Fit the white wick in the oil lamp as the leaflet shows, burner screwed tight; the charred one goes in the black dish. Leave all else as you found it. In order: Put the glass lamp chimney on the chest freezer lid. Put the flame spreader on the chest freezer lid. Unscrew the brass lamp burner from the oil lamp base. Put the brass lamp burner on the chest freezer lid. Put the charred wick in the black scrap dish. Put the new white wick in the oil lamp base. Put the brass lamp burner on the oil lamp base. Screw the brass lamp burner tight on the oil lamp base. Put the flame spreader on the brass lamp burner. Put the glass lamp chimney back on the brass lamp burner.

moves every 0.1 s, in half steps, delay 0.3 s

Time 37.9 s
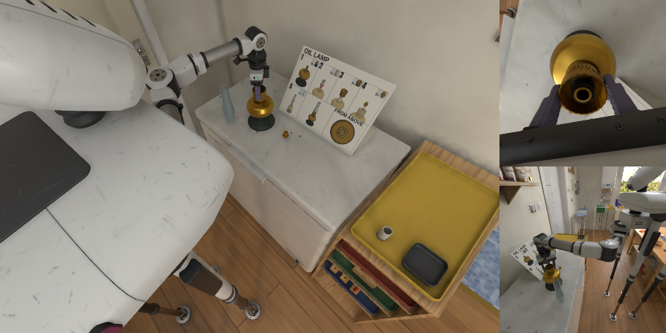C555 R496667456500600500504500600059e422611405

R501500503502392501500
R501498503502392501500
R501498503502394501500
R501498503502394501500
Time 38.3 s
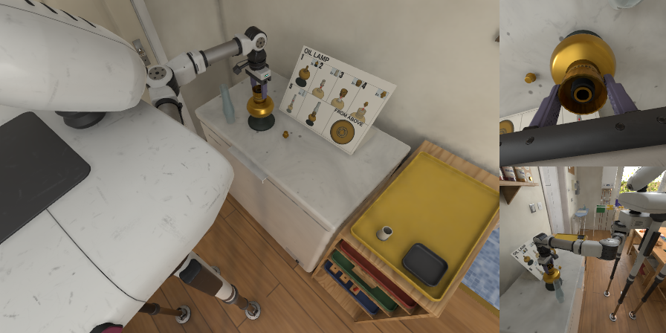C555 R496667456501600499434501575059e422609404

R501498503502394501500
R501498503502394501500
R501498503502394501500e504486498
R501498503500394500500
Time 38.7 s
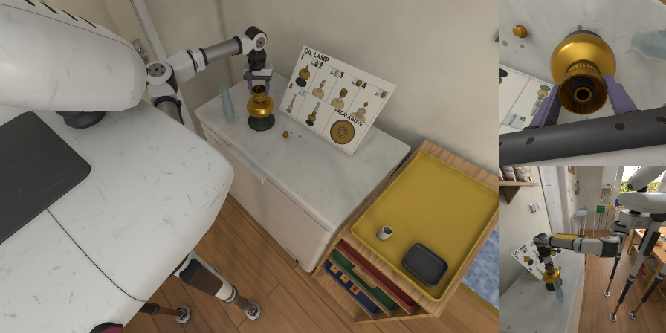C555 R497667456501600500400501508059e422605404

R501498503500392500500
R501498503500392500500
R501498503500394500500
R501496503500394500500
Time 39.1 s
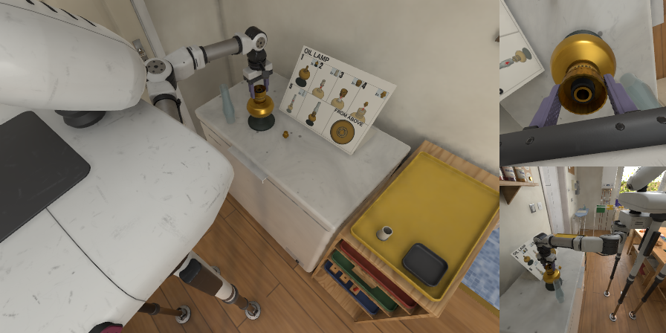C555 R497667456501600500422500438059e422602403

R501496503500394500500
R501496503500416500500
R499492502500456500500
hold
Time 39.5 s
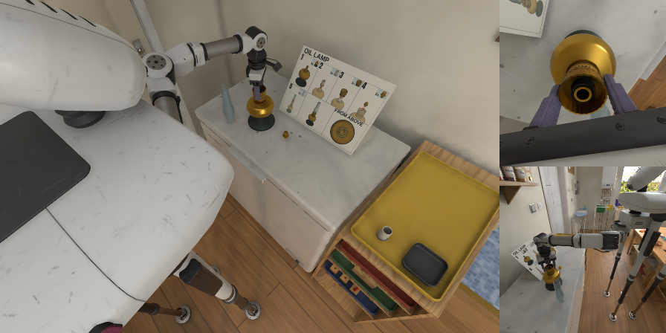C555 R497667456500600500487500401059e424598402

R499496502
hold
hold
hold
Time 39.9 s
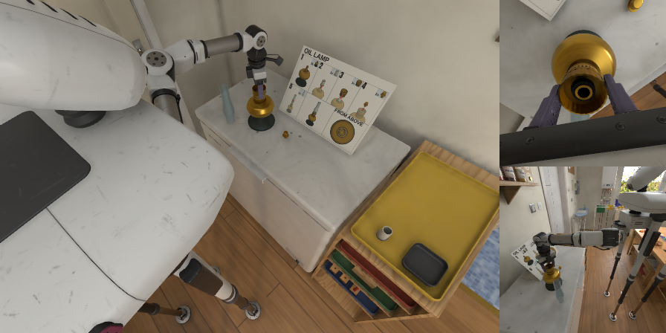C555 R496666456500600500516500401059e425595401

R501480498
R501460498
R500442500e499488494
R500438500e496502499
R500440500e498500499
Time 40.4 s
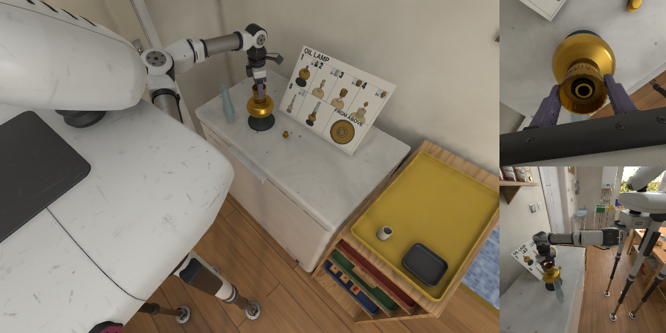C555 R497664456500600500516500401059e425595401

R500448500
R501466498
hold
hold
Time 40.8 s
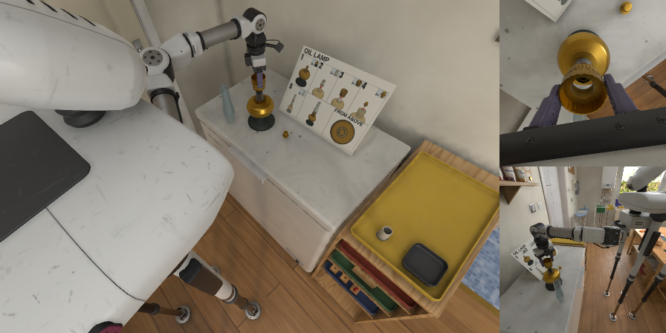C555 R496651456500600500516500401059e424593401

hold
hold
R501498484500512500500
R503500463500522500500e478512497
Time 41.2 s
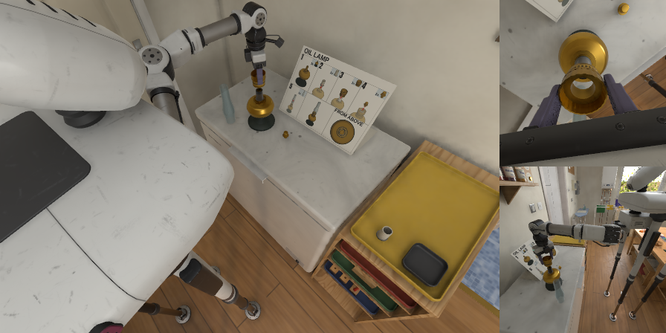C555 R497649456500600500516500401059e425592400

R507502435500528500500e464520496
R508508415498528499500
R510522404500528500500
R510538404499528502500
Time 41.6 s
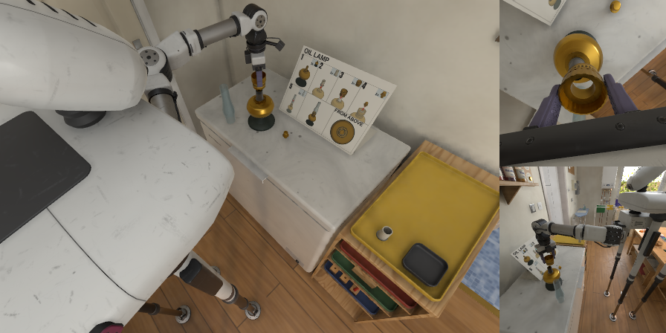C555 R497649451500600501506501400059e423592399

R509558413497528501500
R508576426497528501500
R505590441500528500500
R505596453500528500500e491548513
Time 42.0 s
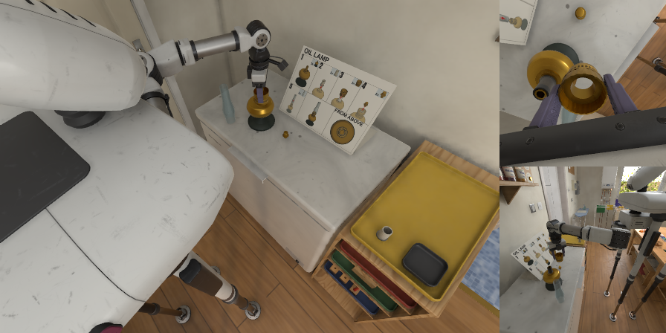C555 R499654432500600501485501401059e415594397

R503602466500528500500
R502604475500528500500
R501604484500528500500
R499598490500528500500
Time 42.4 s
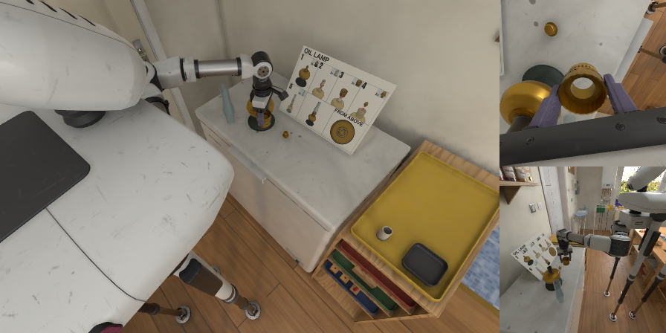C555 R500673420500600500466500406059e412601398

R499582494500528500500
R499560497500526500500
R500538500500518500500
R500522500
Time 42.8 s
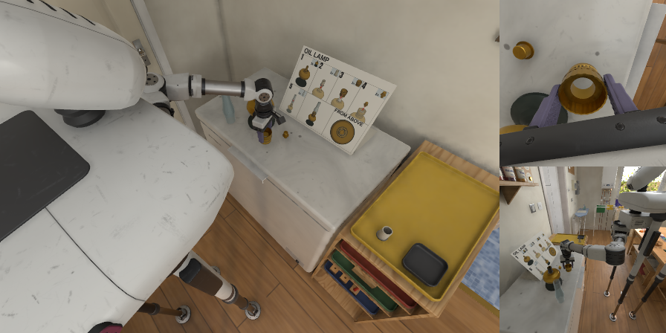C555 R500694416500600500447500415059e413612402

R500510500
hold
hold
R500500500500500500500
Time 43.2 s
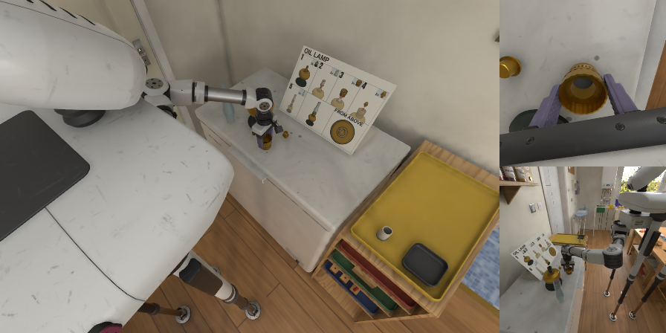C555 R500701416501600500438501421059e414617403

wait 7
R500500500500500500519
hold
hold
hold
hold
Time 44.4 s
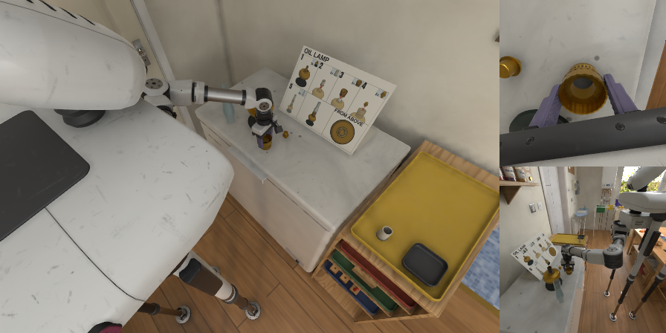C555 R500701416501600500438501421059e413617403

hold
R500496500
R500482500
R500462500
R500434500500498500500
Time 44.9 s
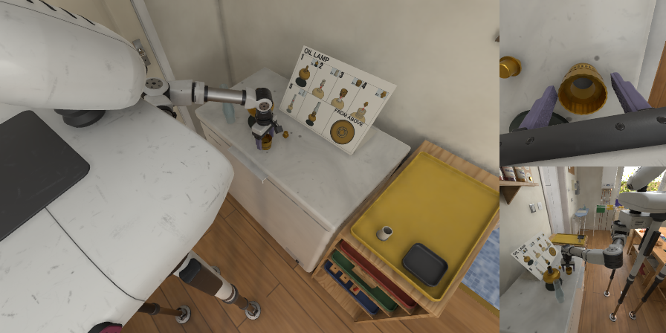C555 R500701416501600500438501421078e413617403

R501410503500498500476
R499396509
R499394516
R499396528
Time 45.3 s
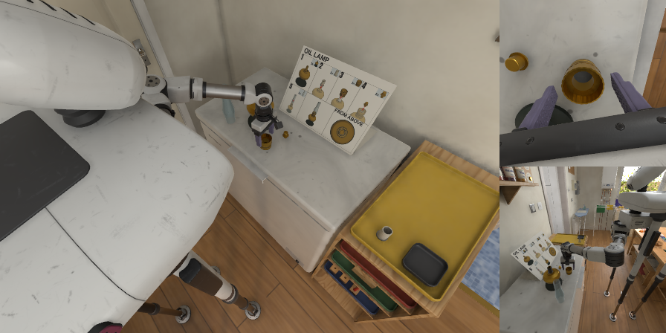C555 R500693416501600500439501421078e413613402

R497402541
R495412559
R493426577
R490450592
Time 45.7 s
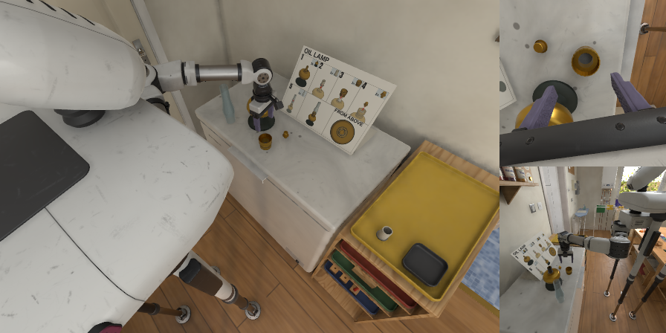C555 R500672420501600501439501421078e412602399

R489470600
R488488602500500500500
R491502594
R493516569
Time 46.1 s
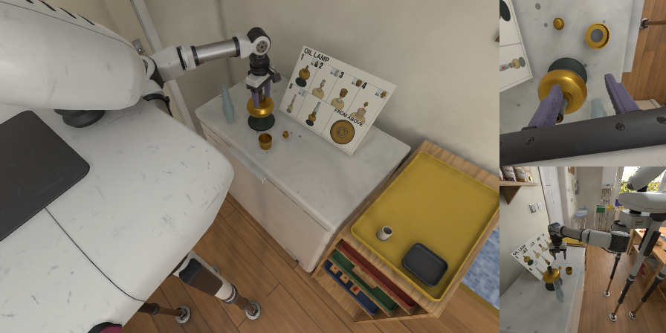C555 R498656435500600500439500421055e415597399

R496520543
R497514519
R499506504
hold
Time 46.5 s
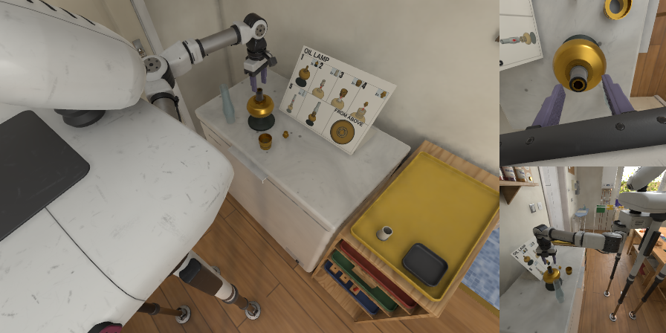C555 R497656454501600499439500421054e422600402

hold
hold
R500504500
R500520500e498514503
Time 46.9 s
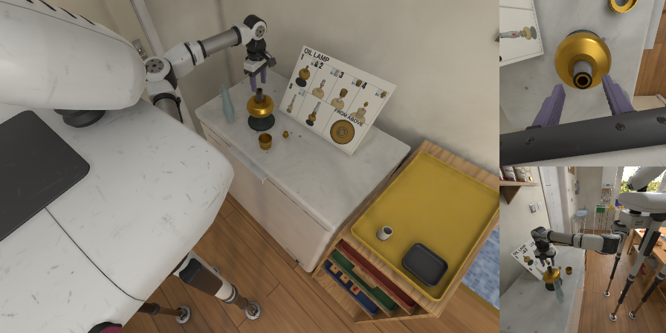C555 R496658456500600500439500421054e423601403

R500540500e496526507
R499550502
R499548502
R500532500
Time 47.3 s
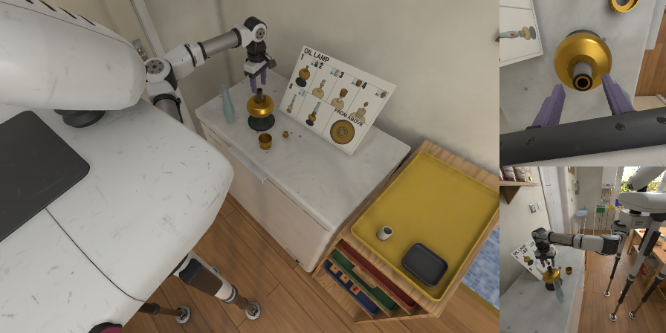C555 R496660456500600500439500421054e422602403

hold
hold
R500498500500500500470
hold
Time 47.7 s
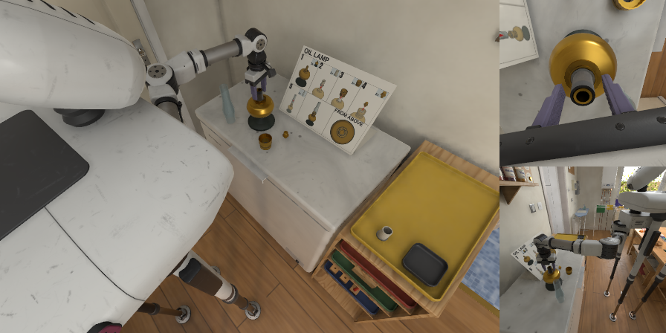C555 R496668456501600500439500421054e422607404

R500500500
hold
hold
hold
hold
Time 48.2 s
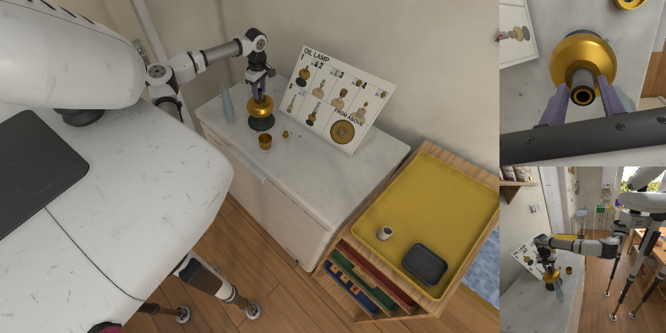C555 R497668456500600500439500421035e422607404

hold
R500480500
R500458500
R500440500
R501436498
R501436498
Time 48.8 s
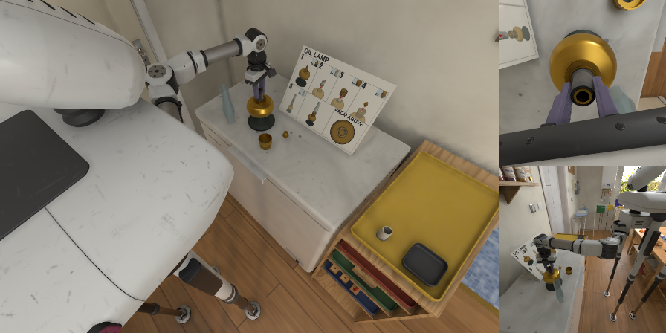C555 R496667456500600500439500421030e422607404

R500444500
R500466500
hold
R500500500
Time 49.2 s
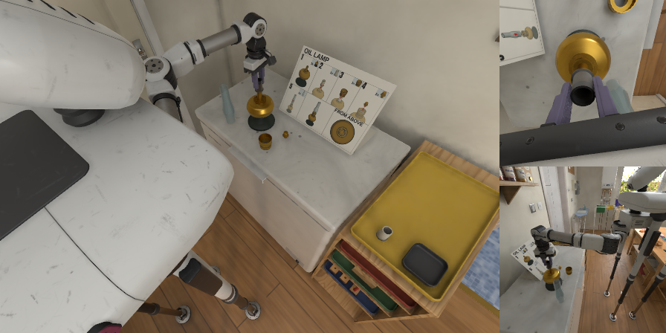C555 R496654456500600500439500421030e423600403

hold
hold
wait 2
R499502502
hold
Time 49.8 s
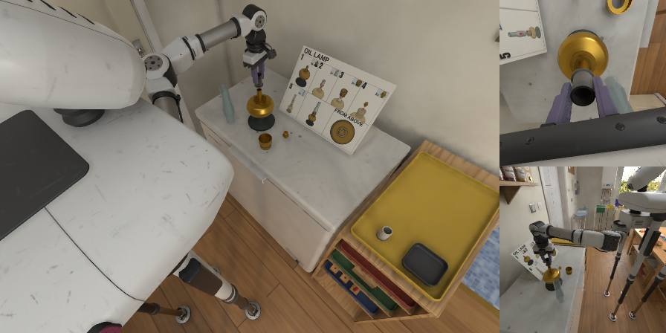C555 R496650456500600500439500421030e424598402

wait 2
R511502483500506500500
R526506464500510500500
R544508440499512502500
R559512421499512502500
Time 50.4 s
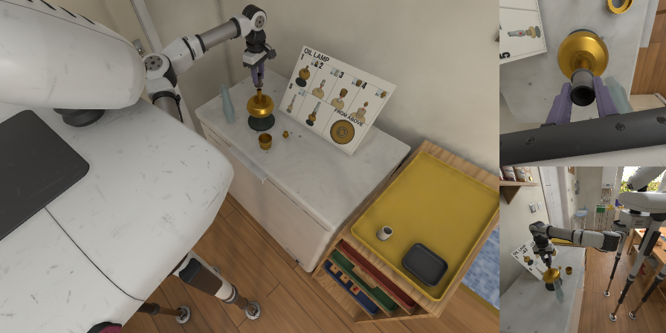C555 R496650456500600500439500421030e423599402

R568514411500514500500
R570514405498514499500
R571514403498512499500
R571514406500512500500e537502510
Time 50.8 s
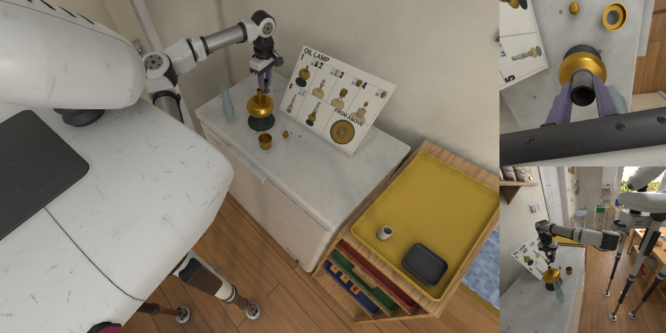C555 R504652445499600500433500426030e425598402

R571514406500512500500
R570514405498512499500
R570514405498512499500
R570514405500512500500
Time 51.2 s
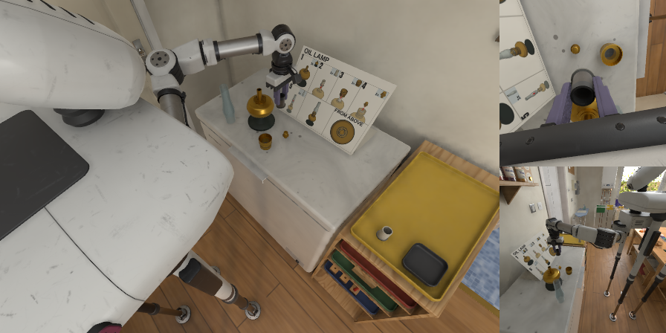C555 R518655425500600500426500432030e430597404

R570514405500512500500
R571514406500512500500
R571514406498512499500
R571514403498512499500e585506498
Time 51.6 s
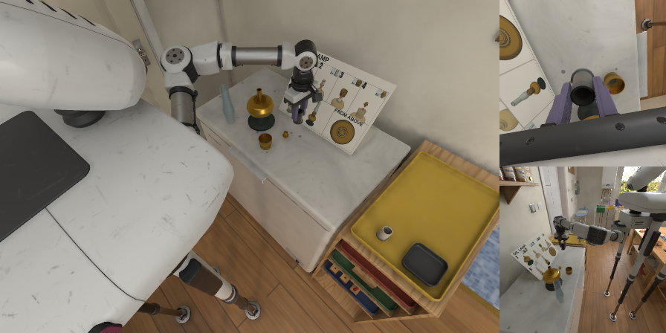C555 R532658405500600500421500439030e442596405

R570514405500512500500e587508495
R570514405500512500500
R570514405501512498500
R571514403499512497500
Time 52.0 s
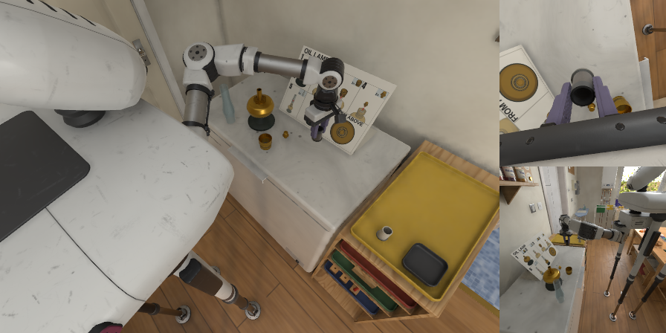C555 R545660387500600500416499445030e459596406

R570512405498512499500
R570512405498512499500
R570514405500514500500
R570514405501514498500
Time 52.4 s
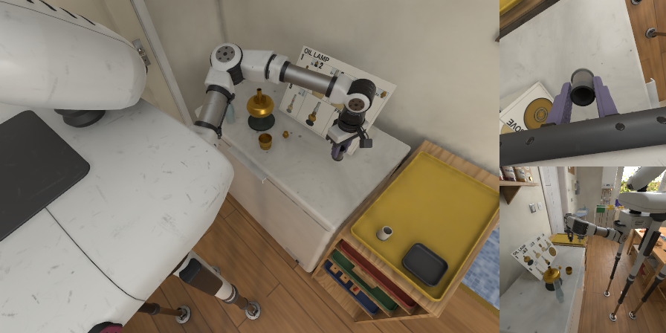C555 R561664365500600500411500454030e479596402

R571514403501512498500
R570514405499512497500
R570512405498512499500
R568512404500512500500e580526428
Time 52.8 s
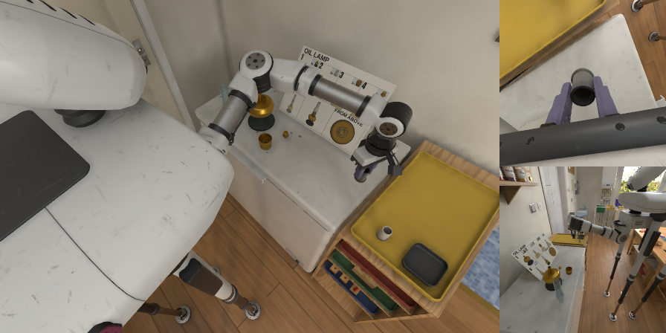C555 R575667345499600500407499462030e499598393

R568514404500512500500
R570514405499512497500
R570512405499512497500
R570514405501512498500
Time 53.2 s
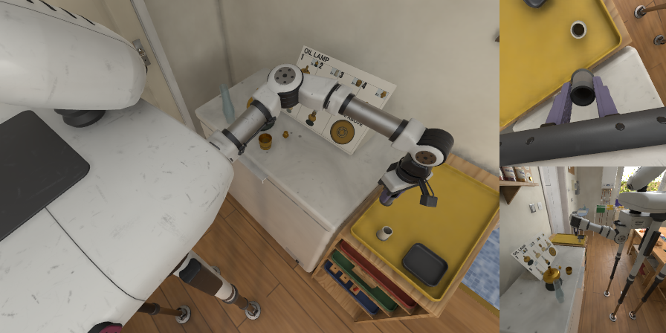C555 R587669327499600499405499469030e517602378

R569520406501512498500
R565530411499512497500
R549556432499512497500
R534580455499512497500
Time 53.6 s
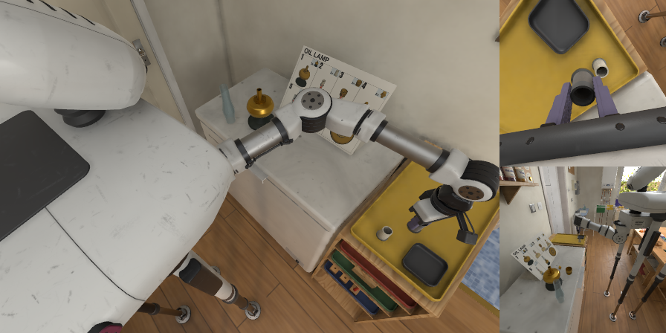C555 R603673305499600500402499479030e531608359

R519578479500512500500
R509558494500512500500
R504530501
hold
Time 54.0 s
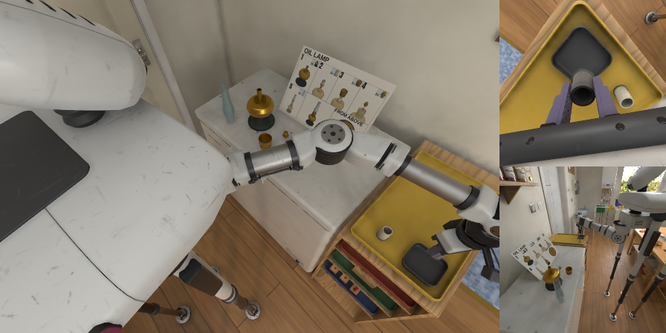C555 R614683290500600500401500487030e539617340

hold
hold
R498502499
R498504499
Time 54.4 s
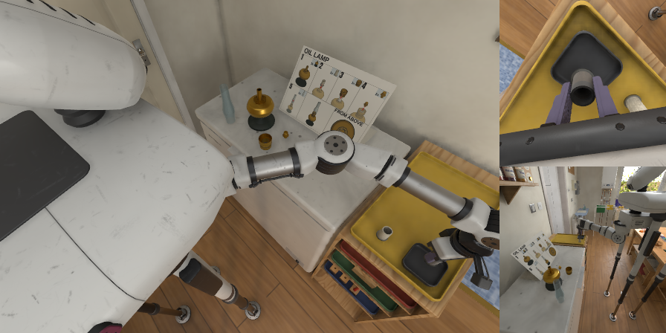C555 R615691289500600500400500493030e540621338

R497508501
R497510501
R497510498
R497508498
R497508498
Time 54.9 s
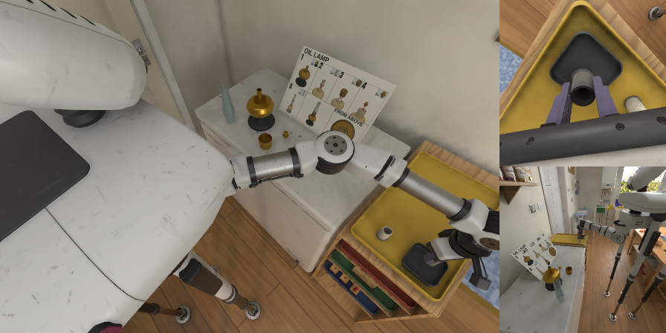C555 R614693289500600500400500493030e540622339

R497510501
R498510499
R500510500
R500510500
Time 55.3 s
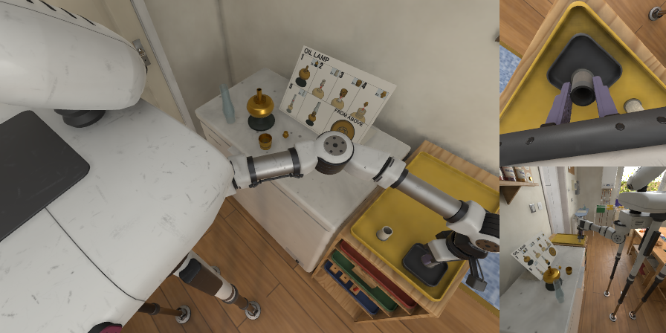C555 R614694288500600500400500493030e540622339

R500512500
R500512500
R500512500
R500512500
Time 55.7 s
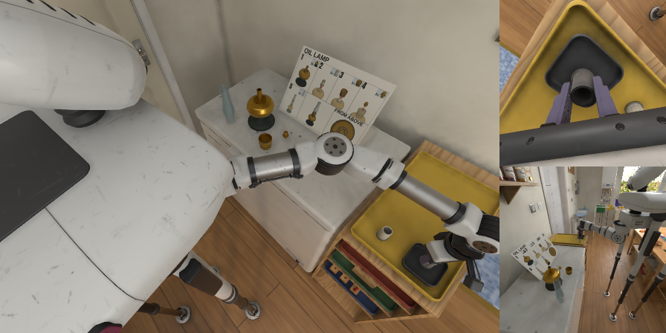C555 R614697288500600500400500493030e540623339

R500512500
R500510500
R500510500
R500512500
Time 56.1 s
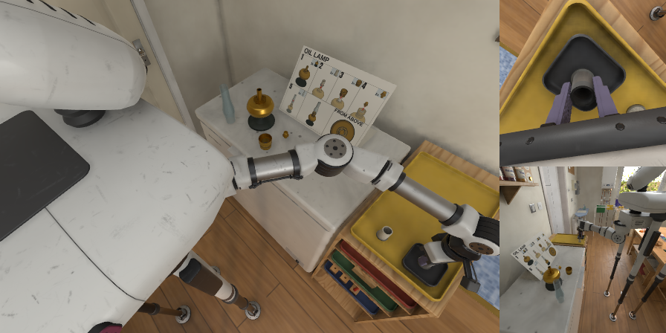C555 R614699288500600500400500492030e540625339

R500500500
hold
hold
hold
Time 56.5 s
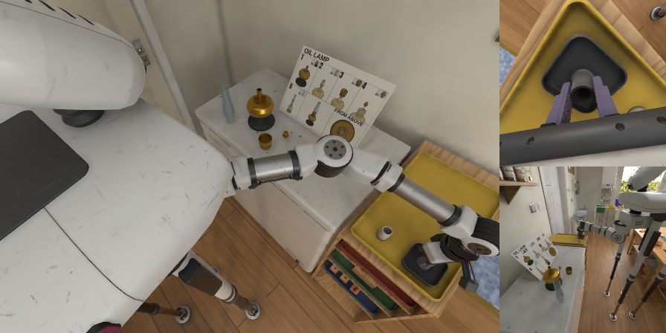C555 R614700288500600499400500493030e540626339

hold
hold
R500498500500500500524
hold
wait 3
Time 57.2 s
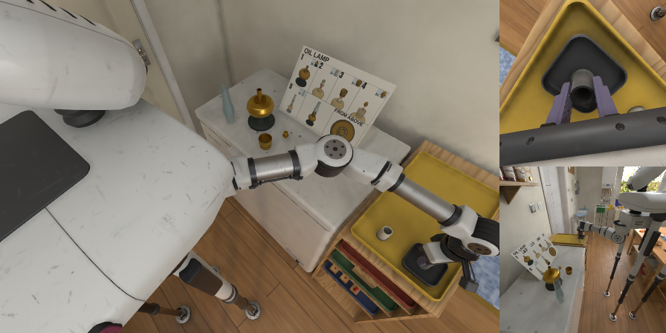C555 R614700288500600500400500493030e540625339

hold
R500498500500502500500
R500482500500504500500
R496462502500508500500
R485442516500508500500
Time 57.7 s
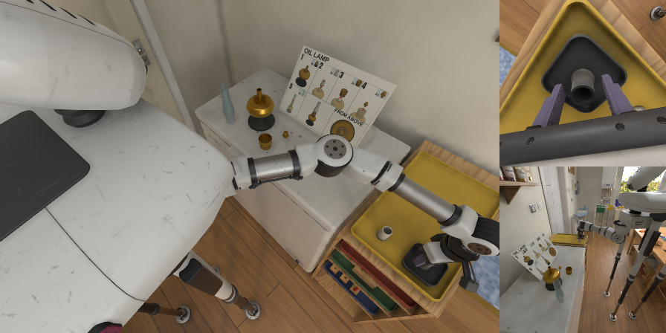C555 R614700288500600500400500493054e540625339

R467436536500508500500
R448456561500508500500
R431484577500510500500
R424502584500510500500
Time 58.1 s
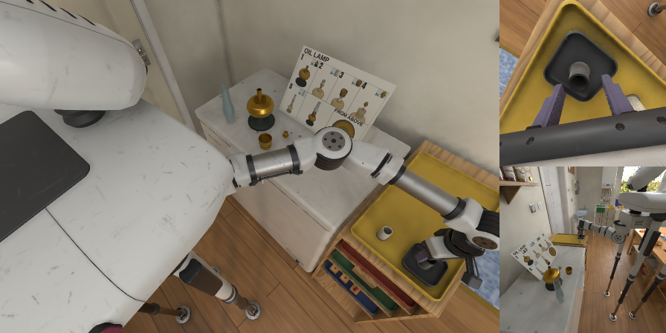C555 R611691290500600500400500498054e539621342

R427506579501508503500
R446514560501508503500
R466520537501508503500
R485518516
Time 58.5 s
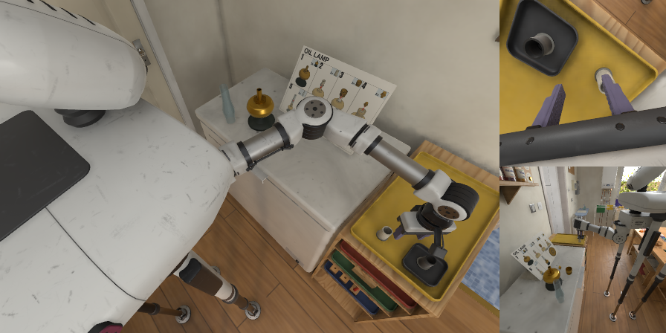C555 R598687306501600500400501504054e531614362

hold
hold
R500500500
R498504499
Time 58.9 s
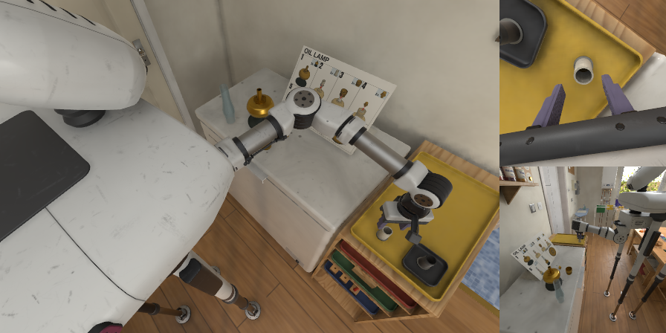C555 R592690313500600500400500509054e525614372

R497520493
R493538488
R495552489498502499500
R498552496
R500532500
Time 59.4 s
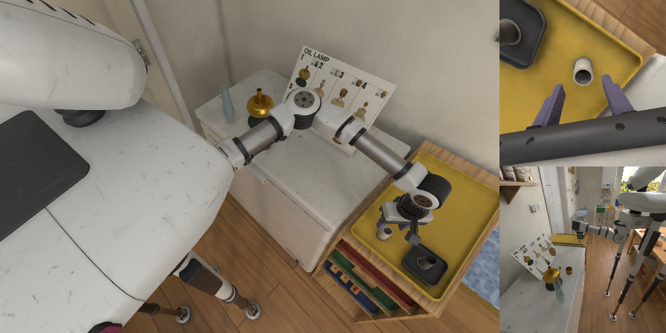C555 R591692312500600500400500508054e525615372

R500512500
hold
R500500500500500500469
hold
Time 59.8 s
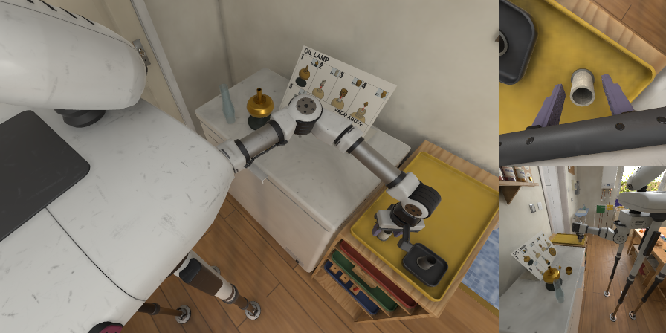C555 R590701311500600499400500509054e526619371

hold
hold
hold
hold
hold
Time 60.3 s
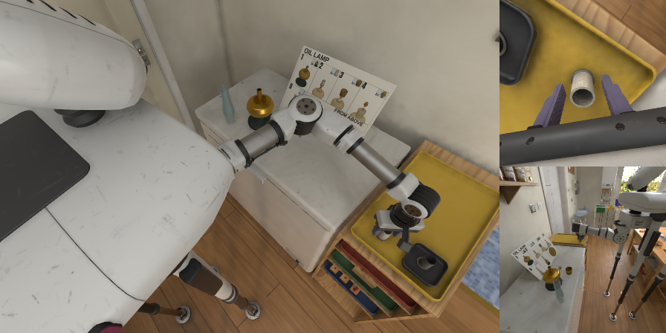C555 R591701311500600499400500509045e526619371

hold
R500500500500500500492
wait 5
R500474500
R500446500501500498500
R500430500
R498436499
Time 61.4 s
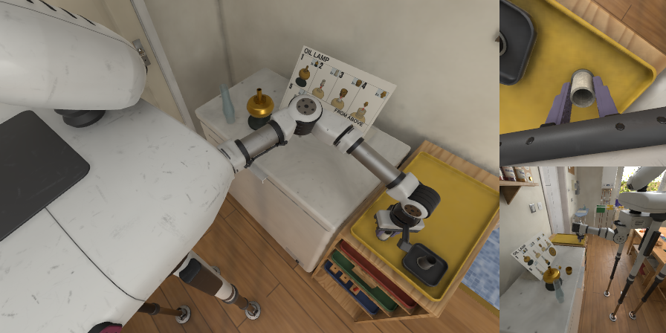C555 R591701311500600499400500509030e526619371

R500462500
R500486500
hold
hold
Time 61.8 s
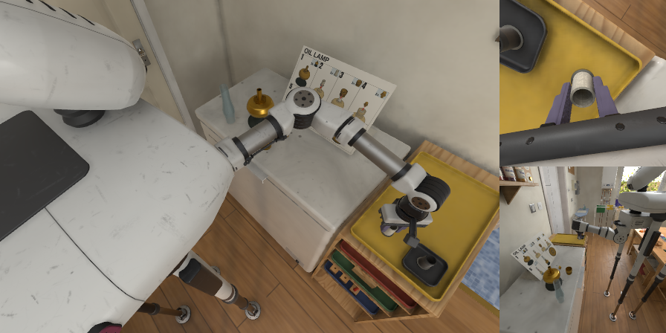C555 R590689311501600500400501509030e525613372

R499482502
R497462505
R485442523
R468436546
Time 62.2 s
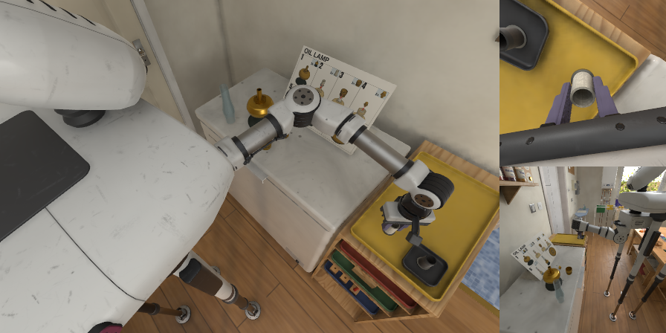C555 R590687311501600500400501509030e525612372

R452450569499500502500
R441470586
R439482594
R439482594e418490566
